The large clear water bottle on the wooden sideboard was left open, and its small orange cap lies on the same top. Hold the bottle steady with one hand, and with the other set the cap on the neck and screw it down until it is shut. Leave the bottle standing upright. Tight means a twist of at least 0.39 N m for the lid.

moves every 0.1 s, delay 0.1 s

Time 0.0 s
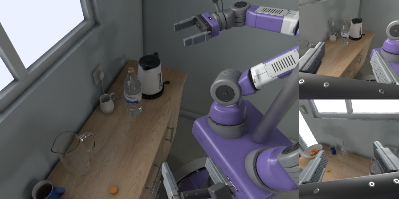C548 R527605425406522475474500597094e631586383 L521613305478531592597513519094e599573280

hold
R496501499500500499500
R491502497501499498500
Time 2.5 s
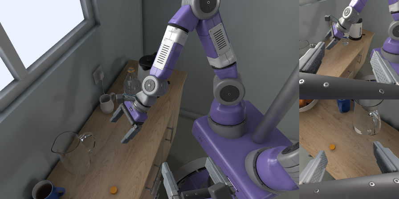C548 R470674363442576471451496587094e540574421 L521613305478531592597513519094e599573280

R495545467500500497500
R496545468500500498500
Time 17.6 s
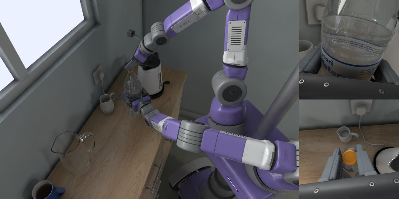C548 R475657444441579514522500597030e570567425 L476701449450511586587500550090e536650347

hold
R500502500
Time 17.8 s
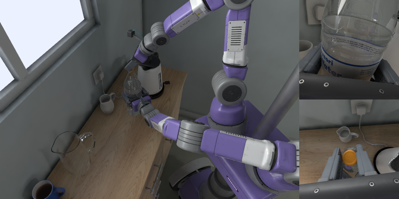C548 R475657444441579514522500597030e570567425 L476701449450511586587500550090e536650347

R500504500500501500500
R500503501500507500500
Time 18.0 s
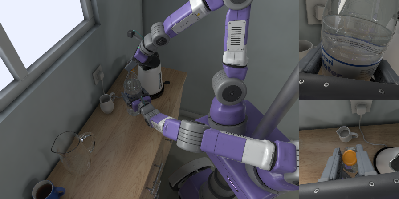C548 R475658444441579514523500597030e570567425 L476701449450511586587500550090e536650347

R500502502500513500500
R500502502500516500500
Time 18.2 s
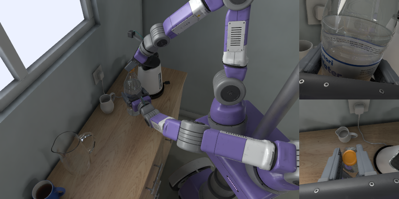C548 R475658444442579519532500595030e568566422 L476701449450510586587500550090e536650347

R500502502500518500500
R500502502500520500500
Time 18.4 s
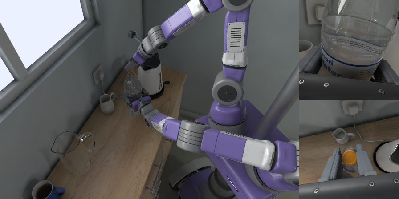C548 R476658444444579525540500591030e568566421 L476701449450510586587500550090e536650347

R500502502500520500500
R499501502500515500500
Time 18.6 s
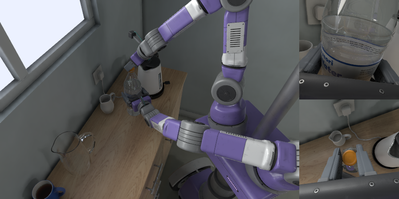C548 R476658445450579534557500582030e565566420 L476701449451510586587500550090e536650347

hold
hold
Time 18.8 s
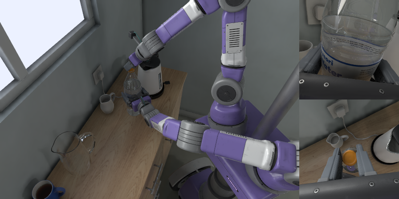C548 R476658445452579537561500579030e564566420 L476701449451511586587499550090e536650347

R500501500500500500518
hold
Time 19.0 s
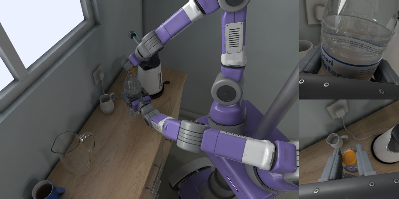C548 R476658445452580537561500579030e564567420 L476701449451511586587500550090e536650347

hold
R499501501
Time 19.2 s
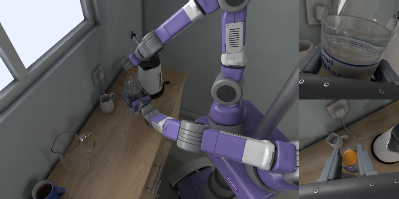C548 R476658445452579537561500579040e564566420 L476701449450510586587500550090e536650347

hold
R500501500499499498500
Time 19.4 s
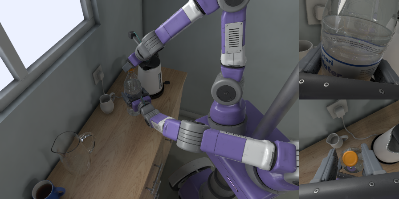C548 R476658445452580537561500579048e564567421 L476701449450510586587500550090e536650347

R501502499496498493500
R501502499493497490500
